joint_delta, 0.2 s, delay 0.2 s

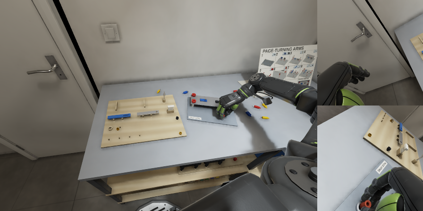R joints 65 81 -86 63 134 -76 -102, 370 -533 40, -3 1 -100, 30 95 0, 5, tips 15 36 125, 24 57 126, 6 56 125, -10 42 57, -22 42 52. L joints -2 120 34 125 105 -70 50, 377 272 376, 0 0 -100, -100 0 0, 96, tips 15 12 123, 21 -106 124, 4 -106 125, -13 -107 122, -28 -104 102. Torso joints 405. Base. Head -23 46. Camera 95 -33 575, 64 -27 -72, -39 -92 0

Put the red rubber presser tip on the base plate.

R497500501498502504494495t499508497i499496499m500497498r500500500l500500501 B500500500
